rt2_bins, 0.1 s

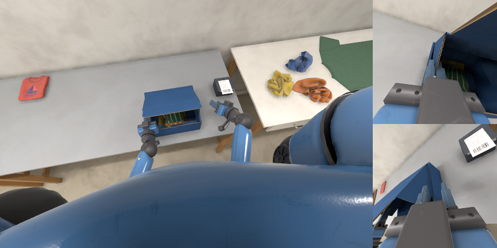R 481 -254 1024, 81 24 -54, -5 -88 -47, 33. L 497 123 986, 95 1 -32, 4 -100 9, 7. Base. Camera 88 -12 1734, 39 -8 -92, -20 -98 0

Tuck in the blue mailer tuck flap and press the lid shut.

0 132 126 132 139 135 131 165 128 128 128 128 128 128 241 128 128 128
